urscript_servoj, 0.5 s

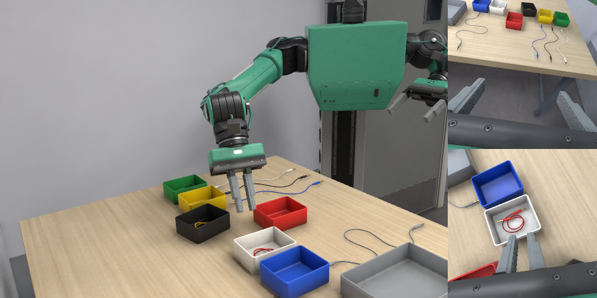R joints 71 31 -48 53 -118 71 -10, 872 -343 96, 49 19 -85, 37 -93 0, 15. L joints 31 43 -28 144 -120 72 13, 445 93 171, 46 -71 -54, -84 -55 0, 110. Torso joints 546. Camera 1638 -281 467, -94 -12 -31, -11 99 -6
servoj([1.2350, 0.5339, -0.8435, 0.9174, -2.0578, 1.2453, -0.1725]) # right
rq_move(219) # right
servoj([0.5459, 0.7484, -0.4828, 2.5180, -2.0978, 1.2603, 0.2346]) # left
rq_move(0) # left
set_torso([0.546])

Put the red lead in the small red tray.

servoj([1.2780, 0.3992, -0.8355, 0.6242, -2.0114, 1.1301, -0.3997]) # right
rq_move(212) # right
